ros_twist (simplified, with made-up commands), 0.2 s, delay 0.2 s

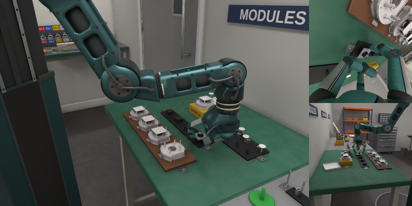R 384 246 30, -43 36 -83, -63 53 56, 52, tips 0 29 105, 32 18 152, -32 19 152. Base. Camera 503 -364 429, -39 82 -42, 91 42 -2

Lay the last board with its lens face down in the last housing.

twist: {linear: {x: -0.001, y: -0.004, z: -0.027}, angular: {x: 0.22, y: 0.26, z: 0.00}}
gripper: {position: 0.052}
thumb: {thumb_x: 0.000, thumb_y: 0.000, thumb_z: -0.006}
index: {index_x: 0.000, index_y: 0.000, index_z: 0.000}
middle: {middle_x: 0.000, middle_y: 0.000, middle_z: 0.000}
cmd_vel: {linear: {x: 0.000, y: 0.000}, angular: {z: 0.00}}
